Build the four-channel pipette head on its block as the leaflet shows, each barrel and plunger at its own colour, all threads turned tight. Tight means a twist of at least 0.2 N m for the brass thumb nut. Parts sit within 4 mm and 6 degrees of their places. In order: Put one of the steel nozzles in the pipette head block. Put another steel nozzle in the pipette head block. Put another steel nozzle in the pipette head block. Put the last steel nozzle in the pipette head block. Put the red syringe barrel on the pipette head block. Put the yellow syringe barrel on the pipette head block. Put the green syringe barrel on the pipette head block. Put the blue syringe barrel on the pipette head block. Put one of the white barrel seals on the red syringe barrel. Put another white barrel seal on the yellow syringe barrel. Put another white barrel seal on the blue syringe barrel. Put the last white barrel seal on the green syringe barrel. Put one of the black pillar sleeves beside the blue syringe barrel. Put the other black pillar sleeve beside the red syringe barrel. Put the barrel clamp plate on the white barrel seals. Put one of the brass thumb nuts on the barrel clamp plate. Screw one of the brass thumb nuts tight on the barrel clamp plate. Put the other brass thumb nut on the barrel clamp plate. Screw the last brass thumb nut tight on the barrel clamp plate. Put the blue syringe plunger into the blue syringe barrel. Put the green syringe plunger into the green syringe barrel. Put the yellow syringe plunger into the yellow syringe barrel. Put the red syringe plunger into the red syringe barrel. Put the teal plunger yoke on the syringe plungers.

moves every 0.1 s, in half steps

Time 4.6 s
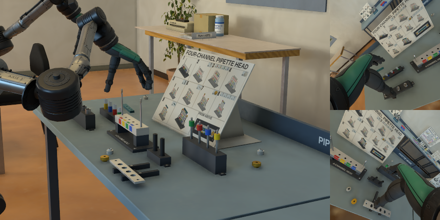C515 R476584636500600500591500542096t515488623i521606624m504606625r487607622l472604602e445569547 L439569725500600500410500457096t515512623i521394624m504394625r487393622l472396602e350564745

E501500
E514504
E540510
E569517
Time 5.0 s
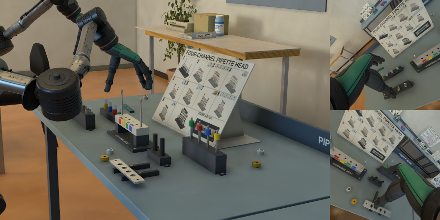C515 R476584636500600500591500542096t515488623i521606624m504606625r487607622l472604602e445569548 L439569726500600500410500457096t515512623i521394624m504394625r487393622l472396602e350564745

E584520
E575518
E549512
hold
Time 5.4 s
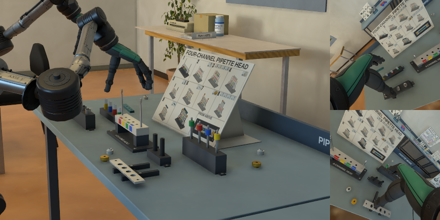C515 R476584636500600500591500542096t515488623i521606624m504606625r487607622l472604602e445569548 L439569726500600500410500457096t515512623i521394624m504394625r487393622l472396602e350564745

hold
hold
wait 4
R499500502502500501500
R497500507505498504500
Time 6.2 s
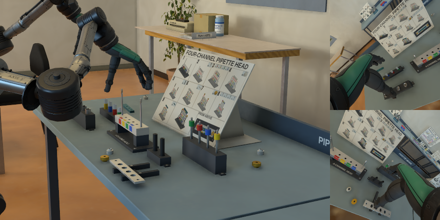C515 R476584636499600500591500542096t515488623i521606624m504606625r487607622l472604602e445569548 L439569726500600500410500457096t515512623i521394624m504394625r487393622l472396602e350564745

R491502514509498509500
R488502521516498514500e498502495
R486502526523496517500e496502494
R483498532527496522500e495504491
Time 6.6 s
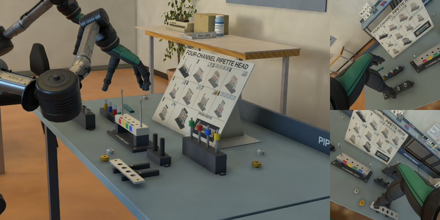C515 R474584641490599510590504544096t515488623i521606624m504606625r487607622l472604602e445569547 L439569726500600500410500457096t515512623i521394624m504394625r487393622l472396602e350564745

R478494538532498526500e495506491
R475486544539498531500e495506491
R475478546544500538500e493508490
R476466546549502542500e493508490
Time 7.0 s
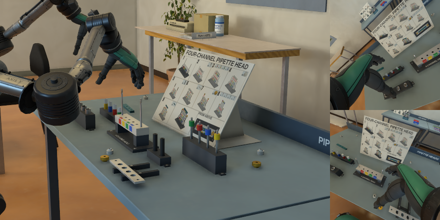C515 R468582651469588535587512548096t515488623i521606624m504606625r487607622l472604602e444571545 L439569726500600500410500457096t515512623i521394624m504394625r487393622l472396602e350564745

R479450545555506548500e492508488
R487436542559508554500e491508485
R498418537563512560500e491510487
R514402526567518564500e489510486
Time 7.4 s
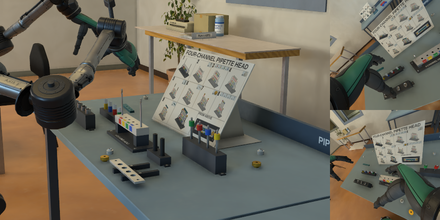C515 R464567661445550567583525550096t515488623i521606624m504606625r487607622l472604602e442572543 L439569726500600500410500457096t515512623i521394624m504394625r487393622l472396602e350564745

R534390511571522570500e488512483
R559382492575526576500e488514483
R587380470579530583500e488512483
R612388448580534585500e488510483
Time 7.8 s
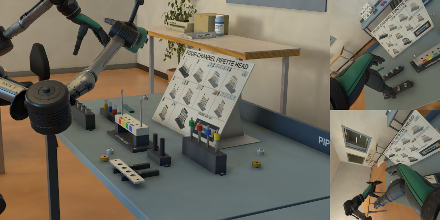C515 R473544662448489585576539552096t515488623i521606624m504606625r487607622l472604602e440575540 L439569726500600500410500457096t515512623i521394624m504394625r487393622l472396602e350564745

R628412438580534590500e493510492
R628448447577530595500e499516506
R612498486572522602500
R577546544563510606500
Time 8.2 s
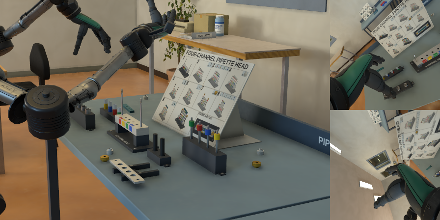C515 R500526651497425566558553562096t515488623i521606624m504606625r487607622l472604602e440578541 L439569725500600500410500457096t515512623i521394624m504394625r487393622l472396602e350564745

R533578595557500606500
R499572601554498602500e527506574
R485544561550504596500e523484550
R486508502545512589500e516460514
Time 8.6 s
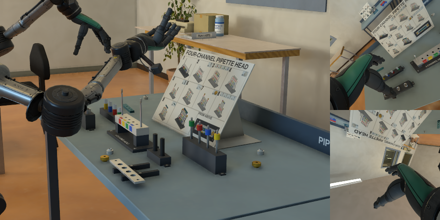C515 R509540666564429529515549586096t515488623i521606624m504606625r487607622l472604602e445579555 L439569726500600500410500457096t515512623i521394624m504394625r487393622l472396602e350564745

R492494455538518584500e509450485
R502496428536522580500e504448473
R519516421535524582500e501456474
R538528418537528586500e499462478
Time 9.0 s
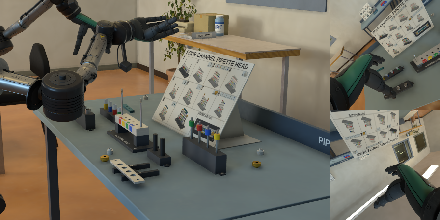C515 R510541655594467506505533594096t515488623i521606624m504606625r487607622l472604602e446569551 L439569725500600500410500457096t515512623i521394624m504394625r487393622l472396602e350564745

R549538417543532588500e500470487
R549536417549534589500e500476491
R540534424554534589500e501478494
R523528431555532585500e499482493
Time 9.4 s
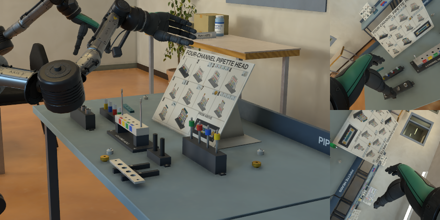C515 R521553635590540482518503598096t515488623i521606624m504606625r487607622l472604602e446564549 L439569726500600500410500457096t515512623i521394624m504394625r487393622l472396602e350564745

R506518443553530580500e500482496
R492508455551528576500e500480496
R481500465546524572500e501482498
R475494477540516567500e500484500
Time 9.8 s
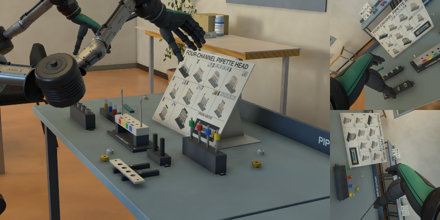C515 R520557625556582488539486591096t515488623i521606624m504606625r487607622l472604602e446560547 L439569726500600500410500457096t515512623i521394624m504394625r487393622l472396602e350564745

R470498493531506563500
R469510510519492555500
R470522528507476543500
R473534540495464529500
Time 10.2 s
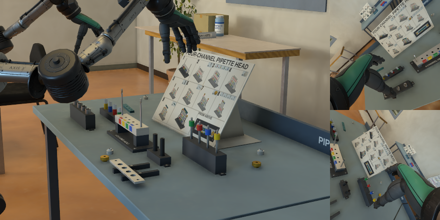C515 R511560626512599505544490589096t515488623i521606624m504606625r487607622l472604602e448559552 L439569726500600500410500457096t515512623i521394624m504394625r487393622l472396602e350564745

R476538542492460516500
R480536539493462510500
R483530532495468506500
R486524526497474503500
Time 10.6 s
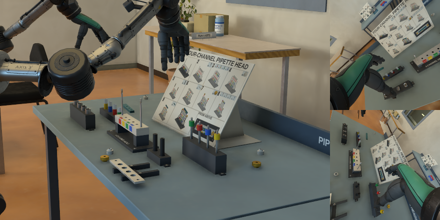C515 R506567634502600502519498598096t515488623i521606624m504606625r487607622l472604602e450560561 L439569726500600500410500457096t515512623i521394624m504394625r487393622l472396602e350564745

R488518521497480501500
R491512514497486501500
R494506508499492502500
R498502504499496502500
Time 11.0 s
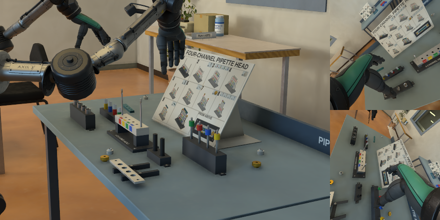C515 R504570638500600500508500600096t515488623i521606624m504606625r487607622l472604602e450560564 L439569726500600500410500457096t515512623i521394624m504394625r487393622l472396602e350564745

hold
hold
R498500499
hold
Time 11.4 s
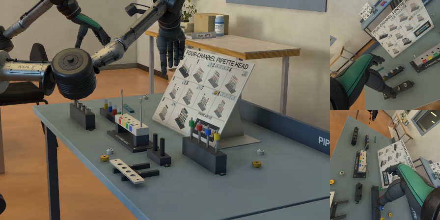C515 R504570638500600500507500600096t515488623i521606624m504606625r487607622l472604602e451560565 L439569726500600500410500457096t515512623i521394624m504394625r487393622l472396602e350564745

hold
Li501500500r500516501l500505502
Li502500500m501500500r500543492l502529507
Li502500500m502500500r502561465l506557491
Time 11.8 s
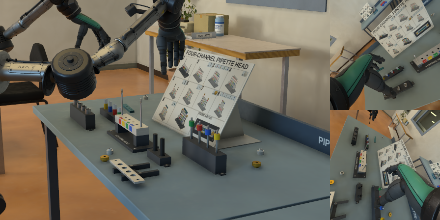C515 R504570638500600500507500600096t515488623i521606624m504606625r487607622l472604602e451560565 L439569726500600500410500457096t515512623i522395624m505394625r487427618l473416608e350564745

Lr503546448l507557463
Ll504531455
Ll500507469
Ll500500490
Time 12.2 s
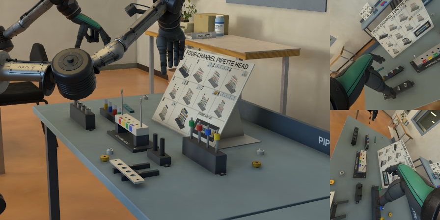C515 R504570638500600500507500600096t515488623i521606624m504606625r487607622l472604602e451560565 L439569726500600500410500457096t515512623i523394624m506394625r490460570l478461563e350564745

Lr500500496l501500495
hold
Ri501500500m501500500r500484501l500495502 Ll501500498
Ri502500500r500456492l502471507 Ll500499500
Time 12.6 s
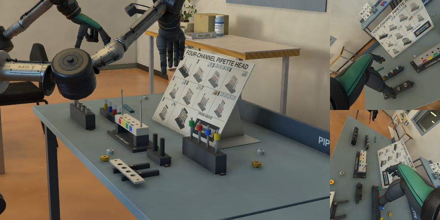C515 R504570638500600500507500600096t515488623i522606624m505606625r487596623l472600604e451560565 L439569726500600500410500457096t515512623i523394624m506394625r490460567l479461560e350564745

Ri502500500m502500500r502439465l506443491
Rr503454448l507443463
Rl504469455
Rl501493469
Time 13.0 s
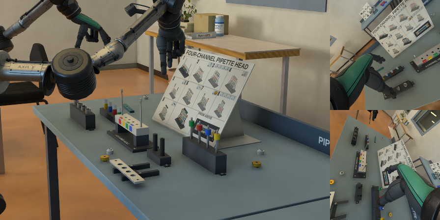C515 R504570638500600500507500600096t515488623i523606624m506606625r490540572l478538567e451560565 L439569726500600500410500457096t515512623i523394624m506394625r490460567l479461560e350564745

Rl500500490
R500500500t500501500i500495501m500498500r500501496l501500495 Lt500498500i500505501m500502500
R498514499t500507501i500490501m500493500r500501496 L496516500500504500500t500493501i500510501m500507500
R499532497500502500500t500511501i501486501m500488500l500501498 L492538498500508500500t500488501i501514501m500512500
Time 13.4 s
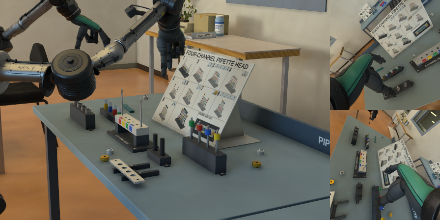C515 R504572638500600500507500600092t515492624i523597626m506602625r490540567l479539560e450561564 L438571726500600500409500458092t515507624i523403626m506399625r490460567l479461560e349564745

R499548497t500514501i501488500m500488500 L486564498500512500500t500486501i501512500m500512500
R501556498t500512500i500489500m500488500 L483584499500514500500t500489500i500511500m500512500
R501556498499500502500t500512500i500489500m500488500e494522484 L480596500498516499500t500489500i500511500m500512500
R498546499t500513500i500488500m500488500 L483598499498514499500t500488500i500511500m500512500
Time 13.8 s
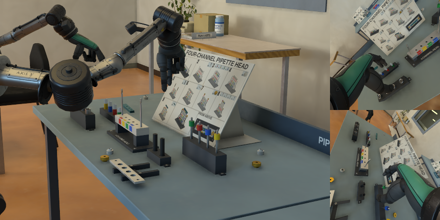C515 R504584637499600499508501600060t515508624i524582626m506585625r490540566l479539560e449566561 L435589725500600500405500468060t515492624i524418626m506415625r490460567l479461560e339570747

R498526499500500500500t500513500i500488500m500488500 L487594499501512498500t500489500i500505500m500511500
Rt500511500i500495500m500488500 L492588498501508498500t500496500i500504500m500505500
R500500500t500508500i500495500m500495500 L496582500t500497500m500503500
Rt500502500m500495500 L498580499t500495499i500504499m500503499r500500499l500500499
